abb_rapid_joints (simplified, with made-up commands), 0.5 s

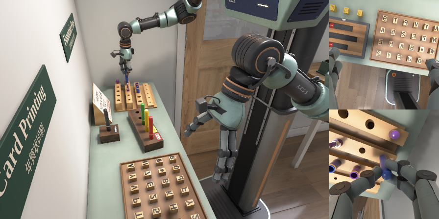R joints -4 49 80 45 -76 69, 396 -562 119, 4 -9 -100, 24 -97 10, 3, tips 0 -11 145, 12 9 146, -12 9 146. L joints -11 14 136 12 -103 101, 402 265 269, 37 0 -93, 0 -100 0, 126, tips 0 75 145, 12 -74 147, -12 -74 147. Torso joints 914. Base. Camera 617 559 625, -31 -77 -56, -93 38 0
T_ROB_R: MoveAbsJ [-4.2,48.7,79.9,44.9,-76.0,69.2], v10, fine, tool0;
T_ROB_R: g_MoveTo 2.5;
T_ROB_R: Set_thumb [0.0,-10.8,144.7];
T_ROB_R: Set_index [11.5,9.0,146.0];
T_ROB_R: Set_middle [-11.5,8.6,145.6];
T_ROB_L: MoveAbsJ [-10.7,14.3,136.4,12.5,-102.7,100.5], v10, fine, tool0;
T_ROB_L: g_MoveTo 126.1;
T_ROB_L: Set_thumb [0.0,75.1,145.4];
T_ROB_L: Set_index [11.5,-74.1,146.5];
T_ROB_L: Set_middle [-11.5,-74.1,146.5];
Set_torso [914.3];
Set_base [0.0,0.0,0.0];

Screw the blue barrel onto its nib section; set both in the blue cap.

T_ROB_R: MoveAbsJ [3.9,44.0,72.7,39.4,-84.0,129.9], v80, fine, tool0;
T_ROB_R: g_MoveTo 0.0;
T_ROB_R: Set_thumb [0.0,5.5,137.2];
T_ROB_R: Set_index [11.5,-6.6,138.9];
T_ROB_R: Set_middle [-11.5,-4.5,139.8];
T_ROB_L: MoveAbsJ [-10.6,13.9,136.4,12.1,-102.9,100.2], v10, fine, tool0;
Set_base [0.0,0.1,0.0];
